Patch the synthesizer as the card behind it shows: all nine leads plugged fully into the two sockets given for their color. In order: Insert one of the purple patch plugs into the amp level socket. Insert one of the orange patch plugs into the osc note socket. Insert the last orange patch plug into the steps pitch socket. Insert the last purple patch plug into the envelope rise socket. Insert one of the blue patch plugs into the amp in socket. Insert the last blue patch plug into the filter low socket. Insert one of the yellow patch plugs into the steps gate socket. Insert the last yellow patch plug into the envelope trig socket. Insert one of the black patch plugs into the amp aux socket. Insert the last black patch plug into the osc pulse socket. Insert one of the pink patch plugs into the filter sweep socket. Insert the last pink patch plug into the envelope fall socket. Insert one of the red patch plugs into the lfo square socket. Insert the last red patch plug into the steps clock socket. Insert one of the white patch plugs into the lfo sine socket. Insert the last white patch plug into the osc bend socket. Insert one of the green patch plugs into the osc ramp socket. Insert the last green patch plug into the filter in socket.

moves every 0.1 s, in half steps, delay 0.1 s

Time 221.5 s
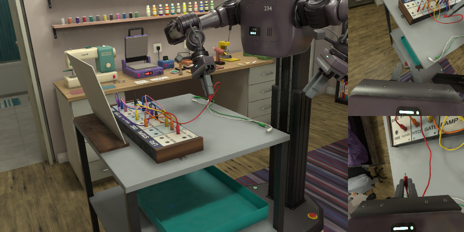C519 R523583546513586452477550583010e498534650 L592570486447583516512488599022e685514525

R438492470506602473500
R438494470501600472500
R438496470496600471500
R438496470491600473500
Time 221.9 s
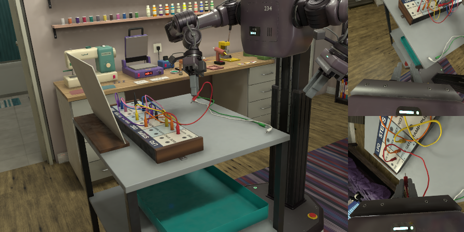C519 R509582538494587450552545573010e500534645 L592570486447583516512488599022e685514525

R438494470486600472500
R439496472481598474500
R439498472476598473500
R439496469469596474500
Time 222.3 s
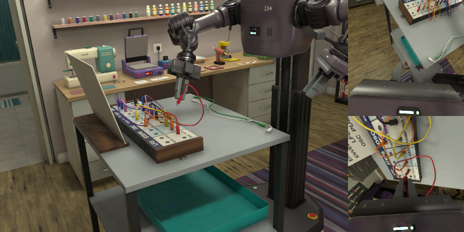C519 R497582532476584451591537519010e503536639 L592570486447583516512488599022e685514525

R439496469467594476500
R439502472463588477500
R442512472463580480500
R453532481470562484500
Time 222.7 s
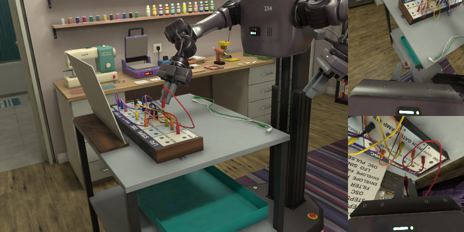C519 R483582524458578454584514448010e508540633 L592570486447583516512488599022e685514525

R465546486475542490500
R480552493486522497500
R494550500494508500500
R501540501
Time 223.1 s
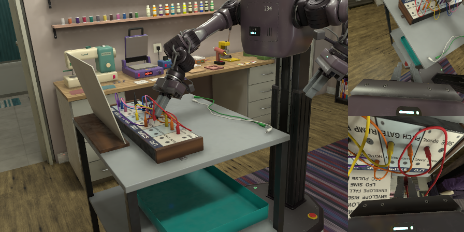C519 R476593521450575456566500425010e512545631 L592570486447583516512488599022e685514525

R503530503
R501518504
R500508503
hold
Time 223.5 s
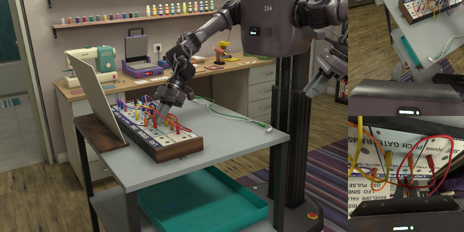C519 R476599521450574456566500425010e513548632 L592570486447583516512488599022e685514525

hold
R503498503
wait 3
R501502504
R501506504
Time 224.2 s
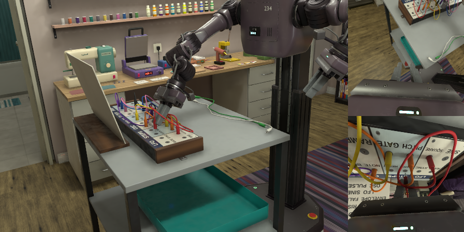C519 R476599521450574456566500425010e513548632 L592570486447583516512488599022e685514525

R501510504
R501512504
R503512506
R503516506
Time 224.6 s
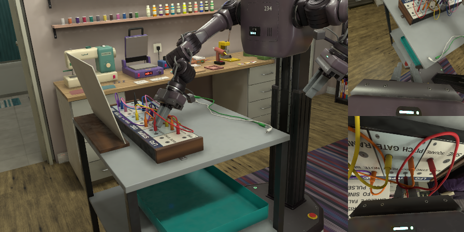C519 R476601521450574456566500425010e513549632 L592570486447583516512488599022e685514525

R501518504
R503520506501500499500
R503522506
R503528506
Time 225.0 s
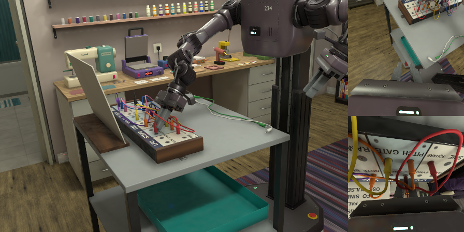C519 R477603521449574455566499425010e513549632 L592570486447583516512488599022e685514525

R504532507
R504534507
R504536507
R505544509
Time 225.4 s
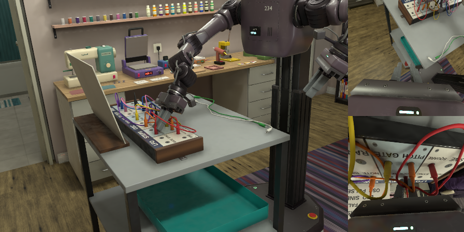C519 R477604521449573454566499425010e513550632 L592570487447583516512488599022e685514525

R505550509
R505556509
R505564509e510506491
R507568510
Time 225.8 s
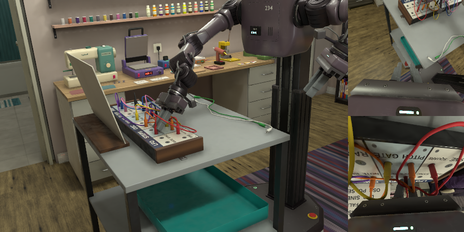C519 R477604521447571454565499424010e514550632 L592570487447583516512489599022e684514525

R507570510 L494502497500500500500
R507568510
R505560509
R505548509
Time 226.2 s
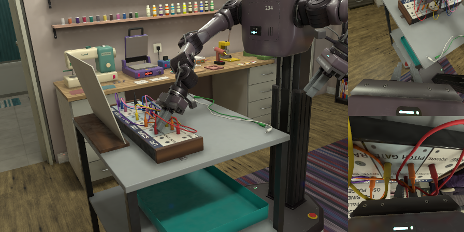C519 R477604521447570453565499424010e513550632 L592570487447583516512489599022e684514525

R504538507
R504526507
R503516506
R504506504
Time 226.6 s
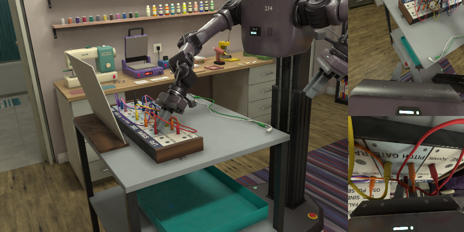C519 R477604521448573454566500425010e513549632 L592570486447583516512488599022e685514525

R504504504
hold
hold
hold
